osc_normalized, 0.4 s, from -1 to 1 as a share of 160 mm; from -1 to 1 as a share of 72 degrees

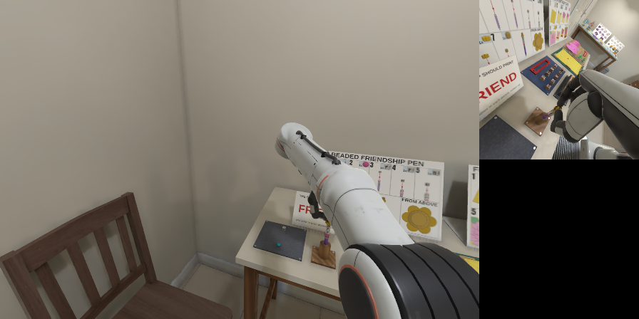R 603 -73 146, 2 0 -100, -16 -99 0, 0, tips 25 51 154, 26 81 157, 9 64 89, -15 61 80, -31 59 72. Base. Camera 35 164 540, 94 8 -32, 8 -100 0

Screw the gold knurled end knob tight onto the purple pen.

[-0.001, 0.004, 0.004, -0.002, 0.000, -0.059, 0.92, -0.002, -0.034, 0.001, -0.006, 0.028, 0.002, 0.000, 0.000, 0.000, 0.000, 0.000, 0.000, 0.000, 0.000, 0.000, 0.000, 0.000, 0.000]
